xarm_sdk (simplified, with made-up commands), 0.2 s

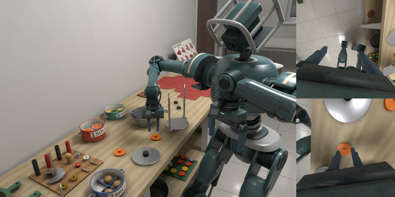R 288 -313 869, 0 0 -100, 82 -57 0, 32. L 313 161 1061, 0 0 -100, 0 -100 0, 110. Base. Camera 888 603 1526, -49 -77 -40, -83 55 -5
right.set_servo_cartesian([287.7, -313.3, 868.9, 179.9, -0.2, 55.2])
right.set_gripper_position(248)
left.set_servo_cartesian([313.4, 161.0, 1061.2, 179.9, 0.0, 0.1])
left.set_gripper_position(850)
base.move(0.0, 0.0, 0.0)

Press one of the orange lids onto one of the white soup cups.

right.set_servo_cartesian([272.0, -319.7, 866.9, 180.2, 0.1, 54.5])
left.set_servo_cartesian([313.7, 161.1, 1061.0, 180.0, 0.0, 0.1])
base.move(-0.2, -0.1, 0.0)
